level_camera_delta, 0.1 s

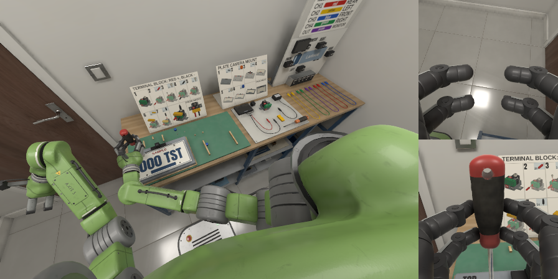R -371 542 366, -36 6 93, 93 0 36, 25, tips 18 -20 146, 18 21 147, -18 18 146, -18 -16 146. L -616 543 104, -60 71 -37, -52 0 85, 30, tips 18 23 130, 18 -23 131, -18 -23 130, -18 23 130. Base. Camera 759, 0 82 57, 100 0 0

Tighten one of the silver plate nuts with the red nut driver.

R500499499499507500485t500526488i500459477m500463478r500533482 L500500500500500500501t500500500i500500499m500500500r500500500 B500500500
